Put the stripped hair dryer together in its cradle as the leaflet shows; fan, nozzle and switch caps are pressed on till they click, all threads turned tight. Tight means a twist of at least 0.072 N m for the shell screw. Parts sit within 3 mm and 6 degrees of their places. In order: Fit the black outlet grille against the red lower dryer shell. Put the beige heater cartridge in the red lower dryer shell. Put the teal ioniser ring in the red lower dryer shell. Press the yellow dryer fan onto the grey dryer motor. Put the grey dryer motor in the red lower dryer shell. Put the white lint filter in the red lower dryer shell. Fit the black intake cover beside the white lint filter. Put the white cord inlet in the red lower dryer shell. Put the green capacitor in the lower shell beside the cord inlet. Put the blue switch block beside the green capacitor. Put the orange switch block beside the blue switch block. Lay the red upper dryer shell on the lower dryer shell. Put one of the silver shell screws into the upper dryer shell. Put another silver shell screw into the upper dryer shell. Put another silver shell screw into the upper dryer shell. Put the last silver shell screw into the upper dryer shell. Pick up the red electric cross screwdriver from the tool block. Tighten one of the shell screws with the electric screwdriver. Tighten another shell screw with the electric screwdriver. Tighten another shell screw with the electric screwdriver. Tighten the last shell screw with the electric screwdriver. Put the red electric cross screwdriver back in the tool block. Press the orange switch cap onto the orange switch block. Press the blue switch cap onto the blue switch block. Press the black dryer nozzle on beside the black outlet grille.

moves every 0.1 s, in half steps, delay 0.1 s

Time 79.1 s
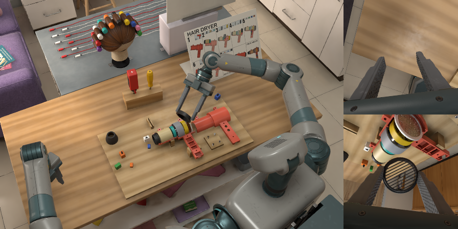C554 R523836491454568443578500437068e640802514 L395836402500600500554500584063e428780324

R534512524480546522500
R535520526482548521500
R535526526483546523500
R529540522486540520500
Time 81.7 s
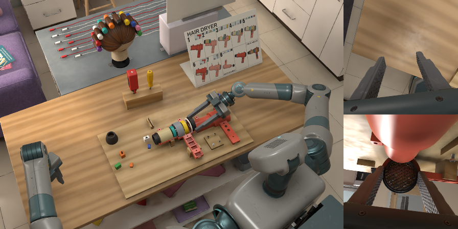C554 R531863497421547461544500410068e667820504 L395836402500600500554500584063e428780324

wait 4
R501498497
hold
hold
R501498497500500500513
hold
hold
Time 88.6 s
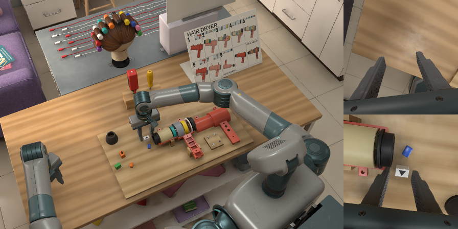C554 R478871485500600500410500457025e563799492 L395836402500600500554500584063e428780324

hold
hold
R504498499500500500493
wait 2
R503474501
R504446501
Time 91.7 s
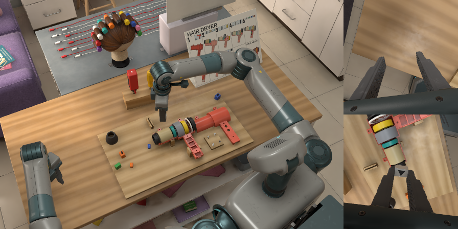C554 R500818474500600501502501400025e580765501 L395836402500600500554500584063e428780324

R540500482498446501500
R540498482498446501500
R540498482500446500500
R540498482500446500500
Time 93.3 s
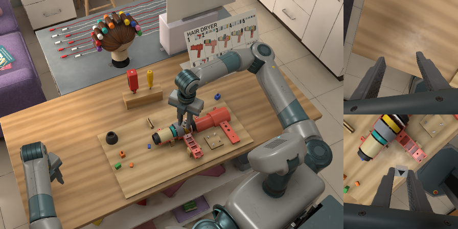C554 R522818464499600500592501460025e594764508 L395836402500600500554500584063e428780324

R538522482499446498500
R540536482500446500500
R540554482500446500500
R540568482500446500500
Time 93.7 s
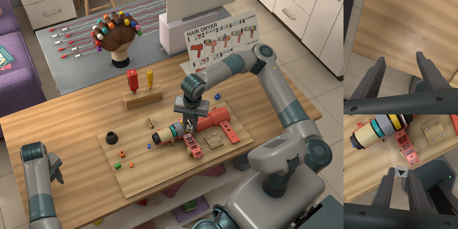C554 R527823461499600500599501488025e597769509 L395836402500600500554500584063e428780324

R540582482499446498500
R538590482500446500500
R538596482500446500500
R538598482500446500500e521570512
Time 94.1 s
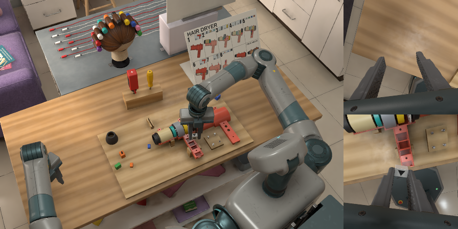C554 R533836459499600500599501516025e599779511 L395836402500600500554500584063e428780324

R538600482500448500500e520568508
R534598484500452500500
R528590488500464500500
R516572492
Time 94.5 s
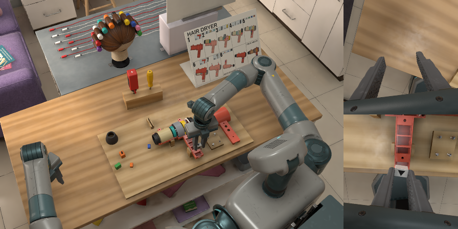C554 R538851457500600500591500541025e602789512 L395836402500600500554500584063e428781324

R509548497
hold
hold
hold
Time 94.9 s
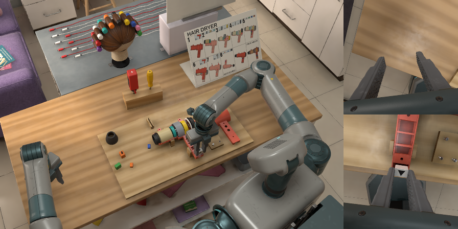C554 R539857456500600500590500545025e602793512 L395836402500600500554500584063e428781324

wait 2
R502500499
R500504500
R500510500
R500512500
R500514500
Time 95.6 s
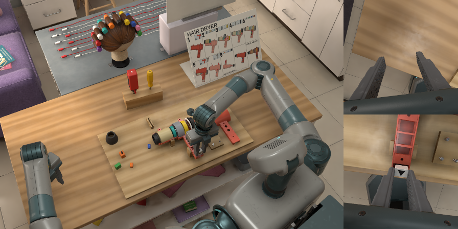C554 R538858456500600500590500544025e602794512 L395836402500600500554500584063e428781324

R502514499
R502514499
R504514499
R502512499
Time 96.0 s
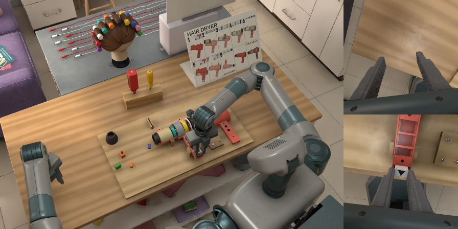C554 R538861456500600500590500544025e602796512 L395836402500600500554500584063e428781324

hold
hold
hold
R504498499
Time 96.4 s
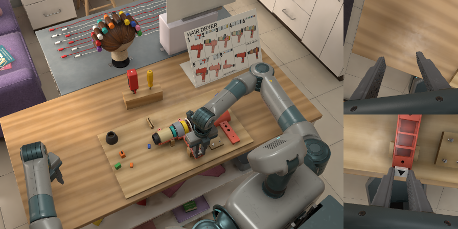C554 R538862456500600500590500544025e602796512 L395836402500600500554500584063e428781324

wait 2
R502498499500500500513 L520502514500502500500
L539508531500506500496
R502498499 L566518553500510500500
R503494501 L585524572500514500497
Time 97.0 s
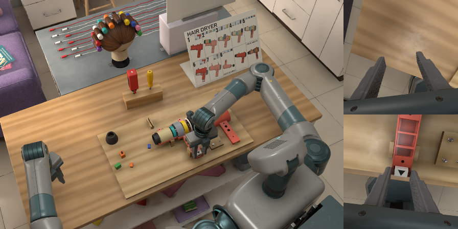C554 R538862456500600500590500544038e602796512 L398837404500600500555500584059e428781326

R505474502 L600530584500516500500e497504556
R510452509 L609532591500518500497e497506569
R529440534501502502500 L613534592500518500500
R551442565500504500500 L614534595502518499497
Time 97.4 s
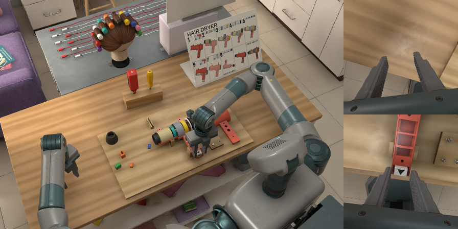C554 R539858457500600500590500544038e604793513 L412842416500600499562501579053e427782335

R571450594500506500500 L614534595502518499500
R584458610500506500500 L614532595502518499497
R589462619500508500500 L614532595502518499500
R590464621500508500500e644476504 L614534593500518500500
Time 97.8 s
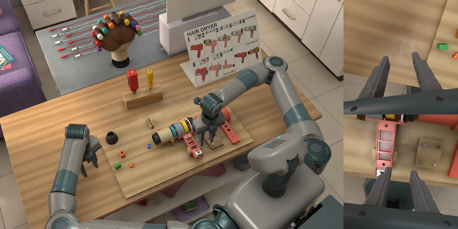C554 R548851470499600500591501542038e623789516 L428847431500600500569501573047e428785348

R590464621500508500500 L607540587500516500500
R590464621500508500500 L595546577500514500500
R591466620502508499500 L568550554502510499500
R591466620502508499500 L541550532502506499497e510520541
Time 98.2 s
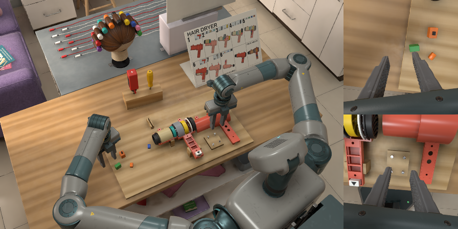C554 R561845489499600499592501538038e645786515 L444853444499600499575501567047e430788362

R591466620502508499500 L519538512e506516517
R589464619502510499500
R586466616502508499500
R583470609501508497500
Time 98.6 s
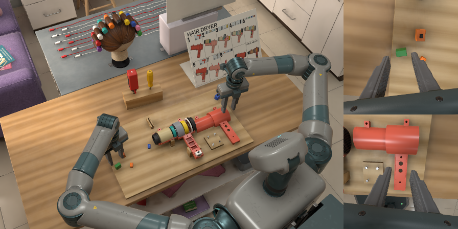C554 R575840507499600499594501534038e662783511 L447859447500600500576500565044e431790364

R568474590501506497500
R552478569 L499498498
R532486542502504499500
hold
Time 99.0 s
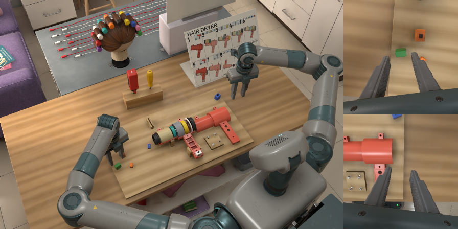C554 R585837521500600499595501531038e669782509 L448859447500600500576500565044e431790363

hold
hold
hold
hold
hold
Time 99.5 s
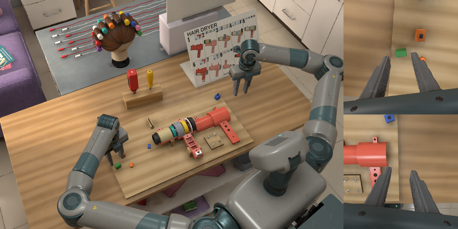C554 R586836523500600500595500530038e669782509 L447859447500600500576500565044e431790363

R499498496 L499498496
R496498495
hold
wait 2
R501498497 L499498498
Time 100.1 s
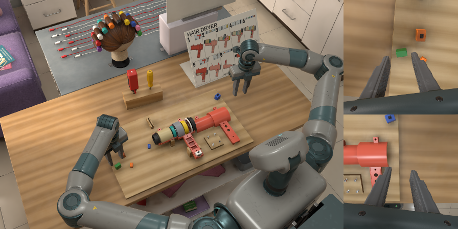C554 R586836523500600500595500530038e669782509 L447859447500600500576500565044e431790363

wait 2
L501514497
L504530499
L506550498
L504560499
L503556497
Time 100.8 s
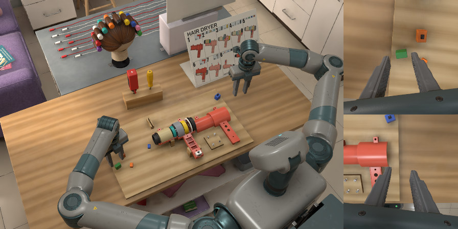C554 R586836523500600500595500530038e669782509 L447864447500600500576500565044e431793364

L501546497
L501528497
L501514497
hold
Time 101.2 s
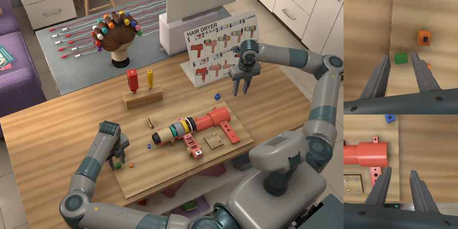C554 R586836523500600500595500530038e669782509 L448871447500600500576500565044e432796364

hold
hold
L501498497500500500475
hold
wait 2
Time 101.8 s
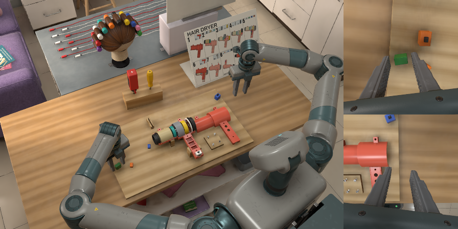C554 R586836523500600500595500530038e669782509 L448871447500600500576500565044e432796363

hold
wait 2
L500498500500500500493
hold
hold
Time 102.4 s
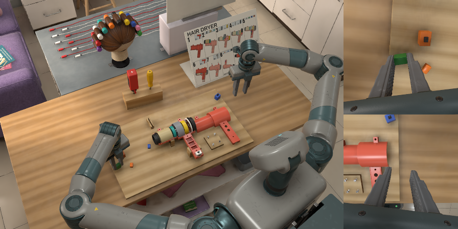C554 R586836523500600500595500530038e669782509 L448871447500600500576500565025e432796364

hold
hold
L503478497
L510456499
L541444507502504499500
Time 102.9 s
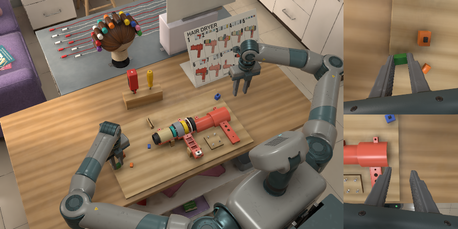C554 R586836523500600500595500530038e669782509 L448869447500600500576500565025e431795364

L576446516500506500500
L610458523500510500500
L630468526500510500500
L640472529500512500500
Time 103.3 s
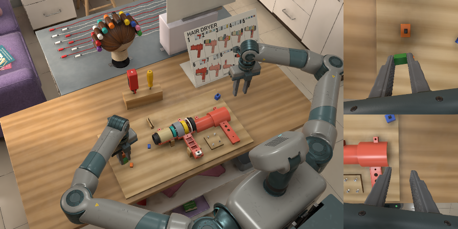C554 R586836523500600500595500530038e669782509 L461862450499600500578501562025e433792370

L642476530499512498500
L644476530499512498500e539490592
L643478528499512498500
L644478530499512498500
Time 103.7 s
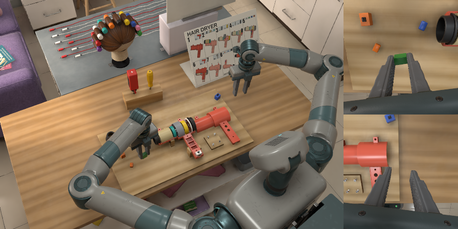C554 R586836523500600500595500530038e669782509 L483859455499600500582501557025e438791383

L643478528500512500500
L644478530500512500500
L644476530500512500500
L644478530499512498500
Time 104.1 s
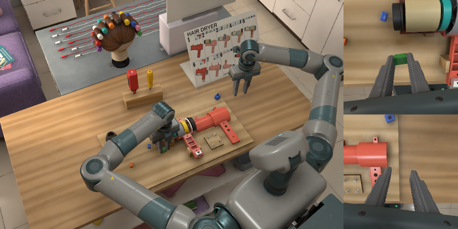C554 R586836523500600500595500530038e669782509 L504856460499600500585501552025e447790398

L643478528499512498500
L636484526501512497500
L625492524502512499500
L591510517
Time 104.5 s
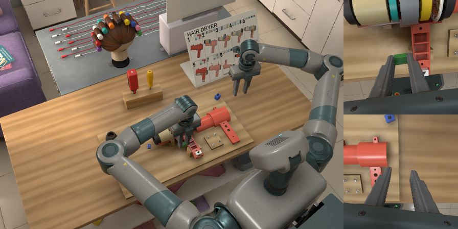C554 R586837523500600500595500530038e669782509 L525853465500600499589501547025e459789412

L556526510
L525526504
L508518499
hold
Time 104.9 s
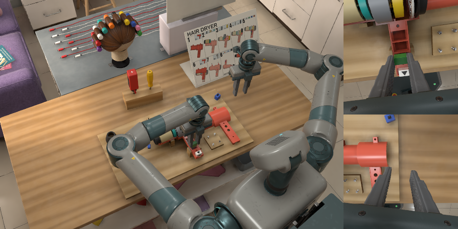C554 R586836523500600500595500530038e669782509 L532857466500600500589501545025e464791417

hold
hold
hold
hold
L503502497
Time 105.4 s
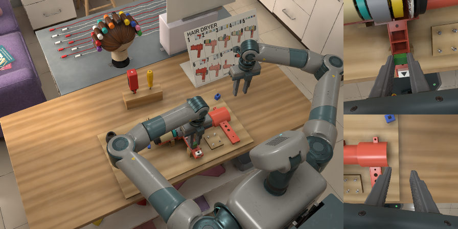C554 R586836523500600500595500530038e669782509 L532857466500600500589500545025e464791417

L504504494
L506508494
L504510494
L503512497
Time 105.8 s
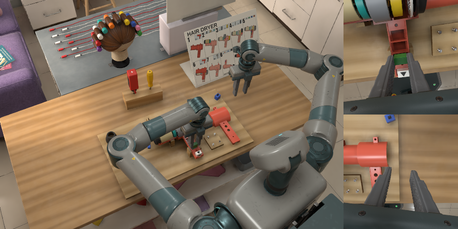C554 R586836523500600500595500530038e669782509 L533858466500600500589500545025e464792417

L501512497
L499512498
L499512498
L499512498
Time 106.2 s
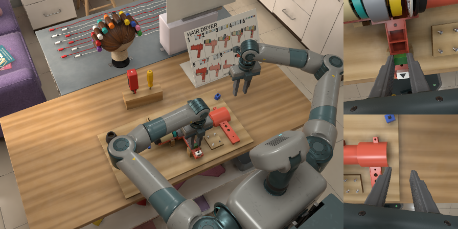C554 R586836523500600500595500530038e669782509 L533860466500600500589500545025e464793417

L499512498
hold
hold
hold
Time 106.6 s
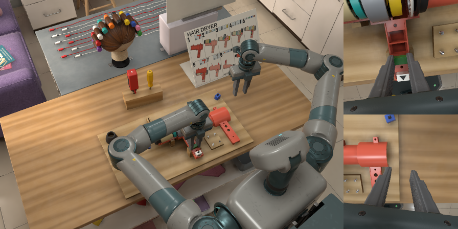C554 R586836523500600500595500530038e669782509 L533862466500600500589500545025e464794417

hold
R490504508500492500500 L501498496500500500513
R479512520500486500503
R465524538500474500500
R453534553500466500500 L499494498
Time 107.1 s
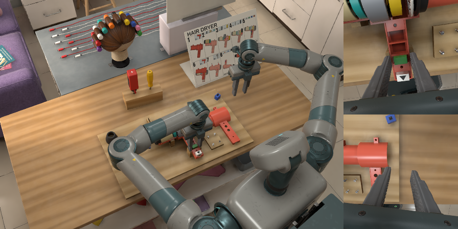C554 R584837525500600500594500534041e666783510 L533862466500600500589501545038e464794417

R444540564502460499500 L497474497
R439544568502456499500 L493454492
R436546571502454499500 L470440470500492500500
R436548571503454501503 L444440443500486500500
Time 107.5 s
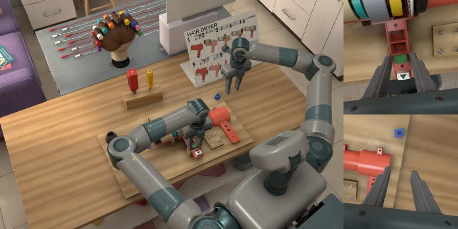C554 R576844534500600499585500552041e656786513 L533859466500600500589500545038e463791416

R441554566503458501500 L417446421500478500500
R450558556503464501500 L401454408500474500500
R465558538503474501500 L396460403500472500500
R480550522e473518503 L392464400500472500500e412476383
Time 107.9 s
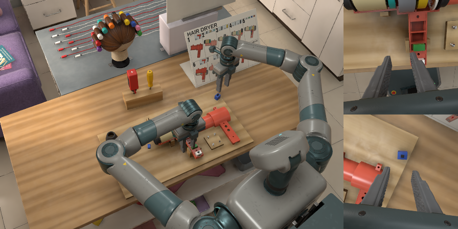C554 R567852544500600499572501570044e646789515 L521851455500600500584500554038e451787403

R493536509e485514501 L392464398500472500500e414476378
L392464398500472500500e422476369
Re496508499 L392464398497470499500e430480362
L392466398497470499500e437482357
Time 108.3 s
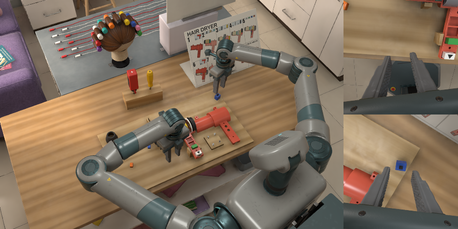C554 R566858547500600500569501573044e645791515 L505845440500600501575500566038e438783383

L392466398497470499500
L392464400498472501500
L396466403498472501500
L402468409498474501500
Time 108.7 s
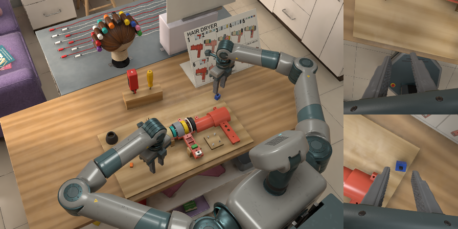C554 R566858547499600500569500573044e645791515 L488840425500600500564499577038e430781360

L419474422500478500500
L439478441500484500500
L463486462
hold
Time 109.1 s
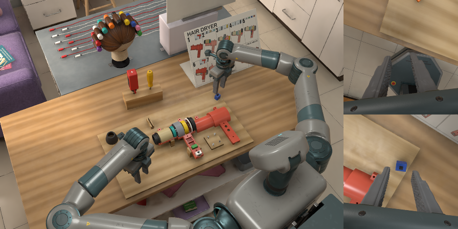C554 R566858546499600500569500573044e645791515 L476836414501600501555499583038e428780344

L495496491499498503500
hold
hold
hold
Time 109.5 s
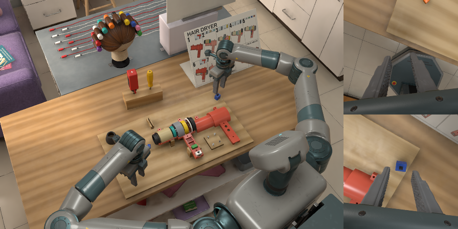C554 R566858547500600500569500573044e645791515 L475836413500600500554500584038e428780343

R501514497
R501534497
R501556497499502498500
R502564499
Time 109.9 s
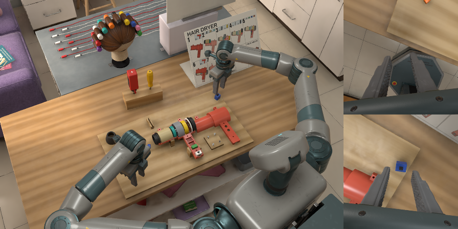C554 R566861546500600500569500573044e645793515 L475836412500600500554500584038e428780343

R502560499
R502548499
R501530497
hold
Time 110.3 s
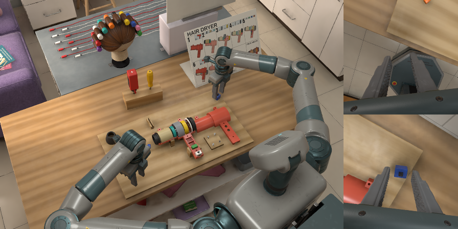C554 R566870547500600499569500572044e644797514 L475836413500600500554500584038e428780343

hold
hold
hold
R500498500500500500474
hold
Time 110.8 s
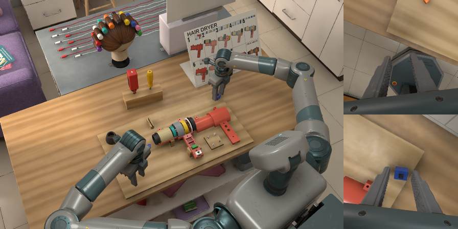C554 R566871546500600500569500572044e644797514 L475836413500600500554500584038e428780343

hold
hold
hold
hold
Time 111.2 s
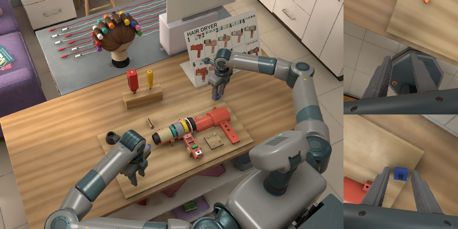C554 R566871547500600500569500572025e644797514 L475836413500600500554500584038e428780343

hold
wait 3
R501474496
R497450491
R487422469
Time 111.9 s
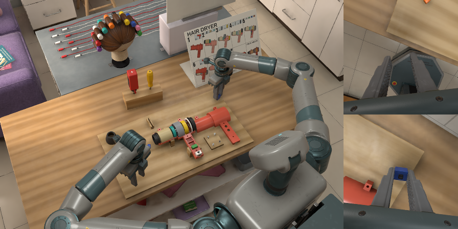C554 R566869546500600500569500572025e645796514 L475836413500600500554500584038e428780343

R475408441
R464404415500502500500e483460506
R457406396e475458507
R450416384500504500500 Le501496502
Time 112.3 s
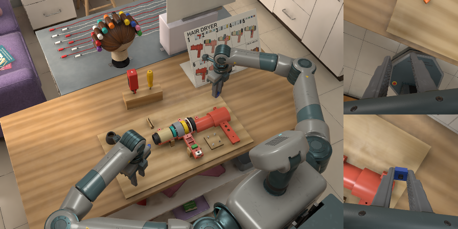C554 R561855536500600500570500572025e644791515 L475836413500600500554500584038e428780343

R448428376500508500500
R443444369497512499500
R441458364497516499500
R440476360497518499500
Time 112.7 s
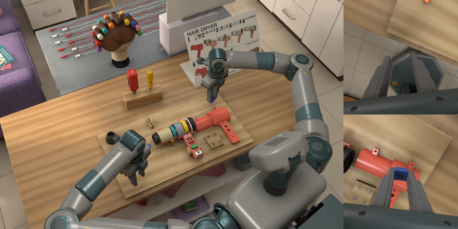C554 R553846518500600500573499568025e637786516 L475836413500600500554500584038e428779343

R437486359498520501500
R439496358498522501500
R439504358498522501500
R439514358498524501500
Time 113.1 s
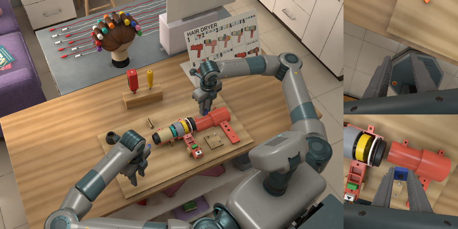C554 R543845497500600500580499559025e625786516 L474836413500600500554500584038e428779343

R440524362498524501500e396514488
R444540371498524501500
R451552386498524501500
R466558417
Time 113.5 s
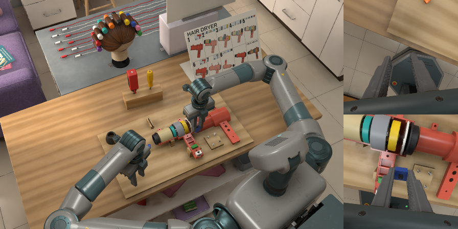C554 R534850477501600500587499549025e610789514 L474836412500600500554500584038e428779343

R480556450
R494538477
R499524492500502500500
hold
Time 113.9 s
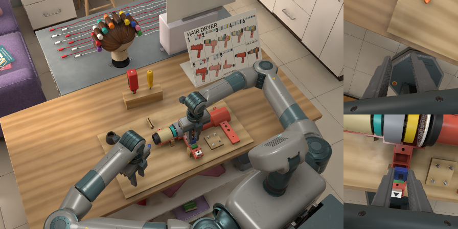C554 R531857471501600499589500545025e605794513 L474836412500600500554500584038e428779343

R502502499 L502498499
hold
hold
hold
hold
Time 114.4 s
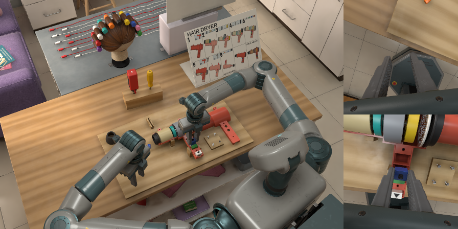C554 R531857471501600500589499545025e604794512 L474836412500600500554500584038e428779343

R504498501
R505498502
hold
hold
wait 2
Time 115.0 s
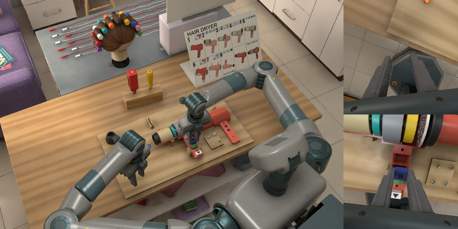C554 R532857471501600500589499545025e605794513 L474836412500600500554500584038e428779343

R501500497
R497504499501502502500
R497508499
R497510499
R499512498
R502514499
